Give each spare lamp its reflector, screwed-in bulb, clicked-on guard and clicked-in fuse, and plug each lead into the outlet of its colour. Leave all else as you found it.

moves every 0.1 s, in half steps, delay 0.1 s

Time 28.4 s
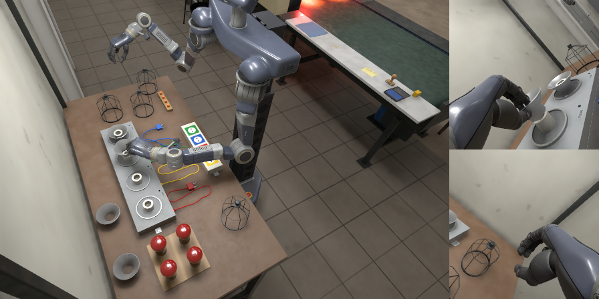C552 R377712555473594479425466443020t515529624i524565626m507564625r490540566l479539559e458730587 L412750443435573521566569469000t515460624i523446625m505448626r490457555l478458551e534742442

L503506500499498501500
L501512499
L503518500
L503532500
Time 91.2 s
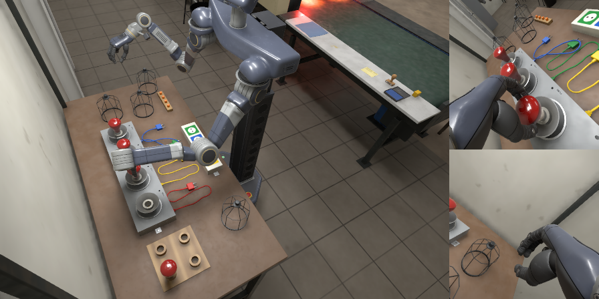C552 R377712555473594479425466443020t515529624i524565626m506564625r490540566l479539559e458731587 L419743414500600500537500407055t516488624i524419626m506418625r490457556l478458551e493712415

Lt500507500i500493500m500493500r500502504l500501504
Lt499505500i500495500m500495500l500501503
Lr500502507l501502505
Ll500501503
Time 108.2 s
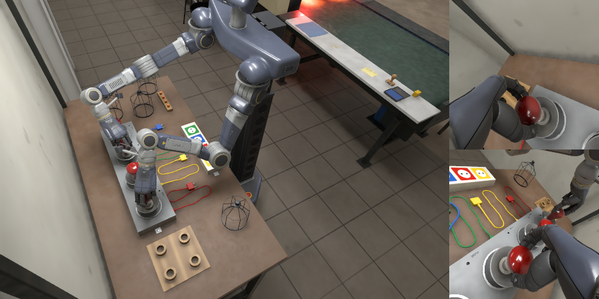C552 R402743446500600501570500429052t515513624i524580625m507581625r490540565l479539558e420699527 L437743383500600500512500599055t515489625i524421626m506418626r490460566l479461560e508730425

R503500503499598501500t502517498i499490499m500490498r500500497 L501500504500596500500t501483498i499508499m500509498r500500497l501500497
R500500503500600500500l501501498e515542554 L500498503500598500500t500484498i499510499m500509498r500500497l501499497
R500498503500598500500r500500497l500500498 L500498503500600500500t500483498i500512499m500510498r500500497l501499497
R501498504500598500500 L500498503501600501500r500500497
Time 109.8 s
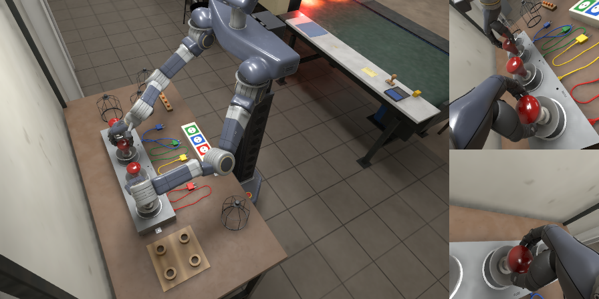C552 R402743446500600500401500512051t516514624i524580626m507581625r490543556l478542551e433713520 L437744383499600500553501415050t516486624i524420626m506421625r490458556l478458551e508708402

R503498503500500500500
hold
hold
hold
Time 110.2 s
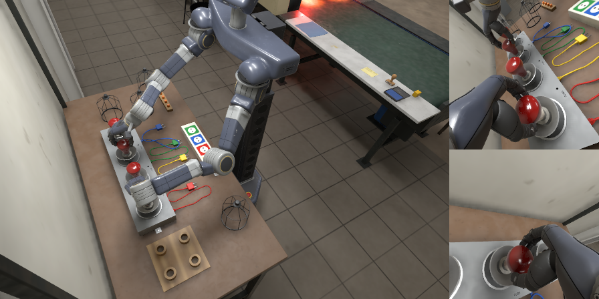C552 R402743446500600500401500513051t516514624i524580626m507581625r490543556l478542551e433713519 L437744383499600500553500415050t515486624i524420626m506421625r490457556l478458550e508708402

R501498504500500500500
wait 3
Rt499516498i499491499m500492499 Lt501485498i499510499m500508498
Rt499507499i499496499m500496499 Lt500493499i499505499m500504499
Rt500499500i500501500m500501500 Lt500501500i500499500m500499500
Rt500498500i500502500m500502500 Lt500502500i500498500m500498500
R503498503t500497500i500503500m500503500 Lt500503500i500498500m500498500
Rt500497500i500504500m500504500 Lt500504500i500497500m500497500
Rt500497500m500503500 Lt500504500i500497500m500497500r500501502l500501501
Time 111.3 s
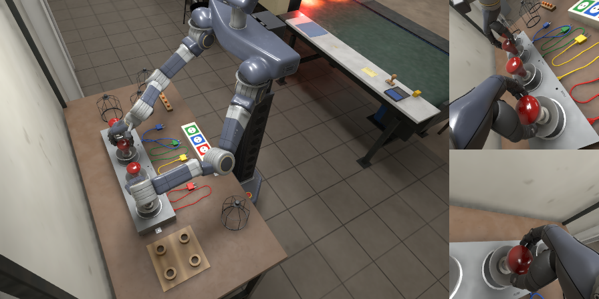C552 R402743446500600500401500513056t516512624i525582625m507583625r490543556l478542551e433712519 L437743383500600500553500415055t515488624i524417626m506418626r490457556l478458550e508708402

Rm500501500r500499502l500499501 Li500498500r500502506l501502505
R500498503500498500500r500499504l500498504 L500500503500498500500t500501500r500502504l500502504
R500498503500468500500i499500500r500498507l501497504 L500500503500470500500r500503504l500500504
R501498504500428500500t499500500l501499505 L501500504500430500500r500502504l501501504
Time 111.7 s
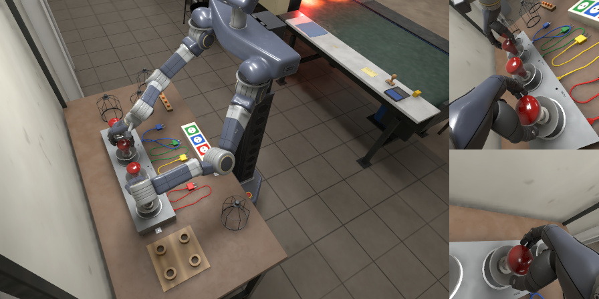C552 R402743446500600500401500512061t516509624i525585625m507586625r490542558l478541552e433712519 L437743383500600500553500415062t515491624i524415626m506415626r490459560l478460554e508708402

R503498506500406500500r500500504 L503498506500408500500l501501504
R503498506500400500500r500500502l500500503e479514580 L503496506500402500500
R501498504499400499500r500500502 L501498504500400500500r500500502l500500502
R500498503499402499500r500500502l500500502 L500498503500400500500
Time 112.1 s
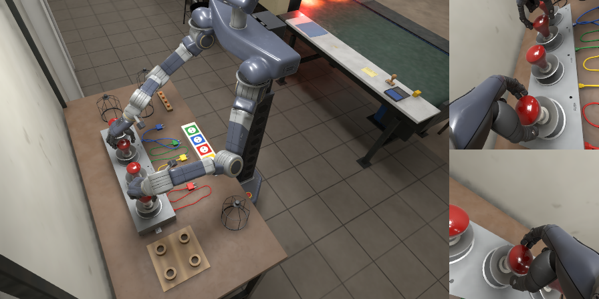C552 R402743446500600501413500450061t515509624i524585625m507585625r490541564l478539557e429717534 L438743383500600500593500462062t515492624i524415626m506415626r490461564l479461559e518722410

R500500500499402499500r500500502l501500501 L499498501500402500500r500499501
R499498501499400499500l501500501 L500498503500402500500r500499501
R500498503499400499500 L500500503500402500500
R500498503499402499500 L500500503499402499500
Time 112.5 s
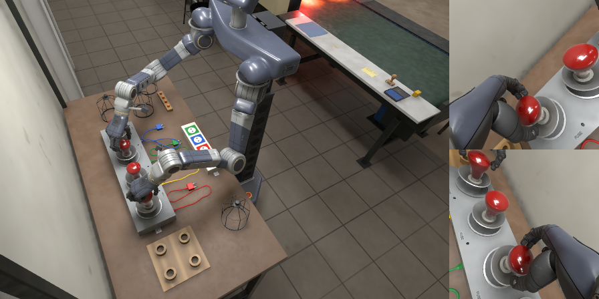C552 R402743447500600501471501404061t515509624i524585625m507585625r490540566l479539559e426715544 L437743383500600500593500536062t515492624i524415626m506415626r490460566l478461560e521732421

R501498501499402499500 L500500503499402499500e466496510
R500498500497400500500 L501498501500400500500
R501498499497404500500 L501498501500406500500
R503498500500412500500 L501500501500412497500
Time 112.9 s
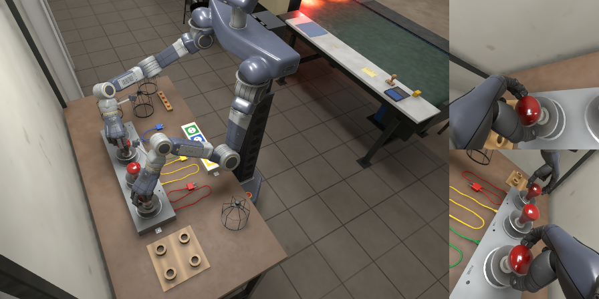C552 R402743447500600501544501410061t515509624i524585625m507585625r490540566l479539560e421706536 L437743383499600500543500590062t515492624i524415626m506415626r490460566l478461560e515732425

R504496502500430500500 L501498501500428497500
R503496503499464501500 L501496501500462500500
R501498504499490501500
hold
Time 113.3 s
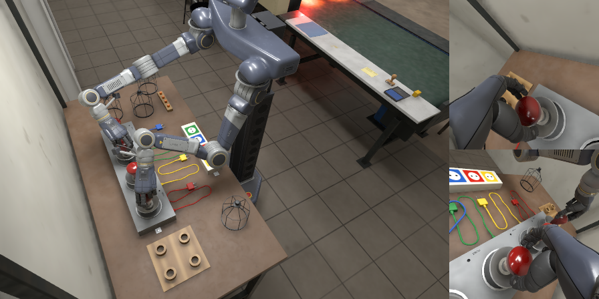C552 R402743446500600500582500442061t515509624i524585625m507585625r490540566l479539560e421695521 L437743383500600500494500600062t515492624i524415626m506415626r490460566l478461560e505728425

L501498504
hold
R501500501
R501500501 L499500501
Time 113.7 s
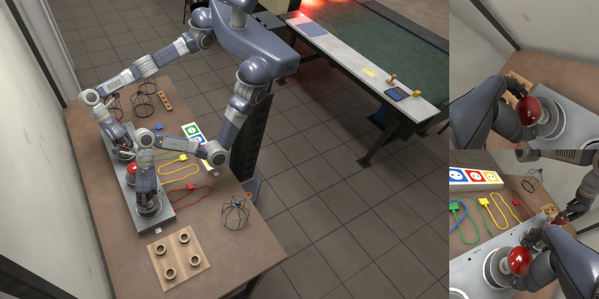C552 R402743446500600500582500442061t515509624i524585625m507585625r490540566l479539560e421695521 L437743383500600500494500600062t515492624i524415626m506415626r490460566l478461560e504728425

R501500501 L501500501
L501500501
hold
hold
R501500504t500502500i500498500m499497500 Lt500497500i500501500m500503500
